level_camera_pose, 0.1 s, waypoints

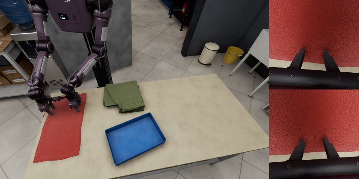R -628 844 496, 0 100 -1, 14 -1 -99, 47. L -436 845 526, 0 100 -1, -15 1 99, 47. Base. Camera 867, 0 77 64, 100 0 0
R343711374500600499514499401047 L391711382500600499485501599047 B500500500

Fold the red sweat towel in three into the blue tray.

R343714374500600499514500401047 L391714381500600499485501599047 B500501500
